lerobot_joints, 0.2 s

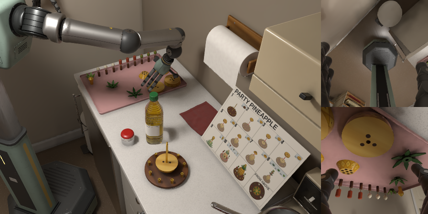R joints 49 71 -59 50 -83 23 -110, 435 -578 92, 8 47 -88, -99 13 -2, 115, tips 0 -67 145, 23 102 130, 0 65 147, -23 102 130. L joints 123 19 -124 92 -66 30 -110, 570 124 309, 0 0 -100, 0 -100 0, 126, tips 0 76 145, 23 -74 147, 0 -74 147, -23 -74 147. Torso joints 922. Base. Camera -814 -1051 1113, 69 24 -68, 33 -94 0
{"right_j1.pos": 48.8, "right_j2.pos": 71.1, "right_j3.pos": -58.8, "right_j4.pos": 49.9, "right_j5.pos": -83.5, "right_j6.pos": 23.3, "right_j7.pos": -109.6, "right_grip.pos": 91, "right_thumb_x.pos": 0.0, "right_thumb_y.pos": -67.4, "right_thumb_z.pos": 145.2, "right_index_x.pos": 23.0, "right_index_y.pos": 102.2, "right_index_z.pos": 129.6, "right_middle_x.pos": 0.0, "right_middle_y.pos": 65.0, "right_middle_z.pos": 146.9, "right_ring_x.pos": -23.0, "right_ring_y.pos": 101.8, "right_ring_z.pos": 129.9, "left_j1.pos": 122.6, "left_j2.pos": 19.3, "left_j3.pos": -124.3, "left_j4.pos": 92.3, "left_j5.pos": -66.4, "left_j6.pos": 29.5, "left_j7.pos": -110.1, "left_grip.pos": 100, "left_thumb_x.pos": 0.0, "left_thumb_y.pos": 75.8, "left_thumb_z.pos": 144.9, "left_index_x.pos": 23.0, "left_index_y.pos": -74.1, "left_index_z.pos": 146.5, "left_middle_x.pos": 0.0, "left_middle_y.pos": -74.1, "left_middle_z.pos": 146.5, "left_ring_x.pos": -23.0, "left_ring_y.pos": -74.1, "left_ring_z.pos": 146.5, "t1.pos": 921.9, "forward.pos": 0.0, "left.pos": 0.0, "turn_left.pos": 0.0}

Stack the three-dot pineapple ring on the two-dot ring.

{"right_j1.pos": 64.6, "right_j2.pos": 65.7, "right_j3.pos": -82.6, "right_j4.pos": 39.9, "right_j5.pos": -83.7, "right_j6.pos": 31.7, "right_j7.pos": -115.6, "right_grip.pos": 92, "right_thumb_x.pos": 0.0, "right_thumb_y.pos": -67.4, "right_thumb_z.pos": 145.1, "right_index_x.pos": 23.0, "right_index_y.pos": 102.4, "right_index_z.pos": 129.4, "right_middle_x.pos": 0.0, "right_middle_y.pos": 65.2, "right_middle_z.pos": 146.9, "right_ring_x.pos": -23.0, "right_ring_y.pos": 102.3, "right_ring_z.pos": 130.0, "left_j1.pos": 122.8, "left_j2.pos": 19.3, "left_j3.pos": -124.3, "left_j4.pos": 92.2, "left_j5.pos": -66.5, "left_j6.pos": 29.8, "left_j7.pos": -110.3, "left_grip.pos": 100, "left_thumb_x.pos": 0.0, "left_thumb_y.pos": 75.8, "left_thumb_z.pos": 144.9, "left_index_x.pos": 23.0, "left_index_y.pos": -74.1, "left_index_z.pos": 146.5, "left_middle_x.pos": 0.0, "left_middle_y.pos": -74.1, "left_middle_z.pos": 146.5, "left_ring_x.pos": -23.0, "left_ring_y.pos": -74.1, "left_ring_z.pos": 146.5, "t1.pos": 919.1, "forward.pos": -0.1, "left.pos": -0.1, "turn_left.pos": 0.0}
